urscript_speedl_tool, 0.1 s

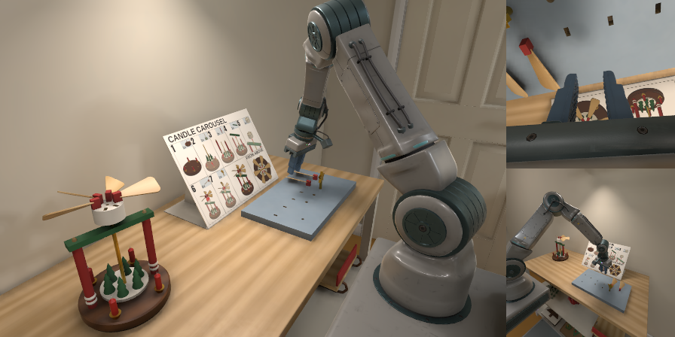R 132 427 979, -18 97 17, -69 0 -73, 26. Base. Camera 544, 0 40 92, 100 1 0

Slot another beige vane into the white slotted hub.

speedl(in_tool([0.036, -0.224, 0.091, -0.17, -0.02, -0.40]), a=5)
rq_move(195)
set_base([0.000, 0.000, 0.00])
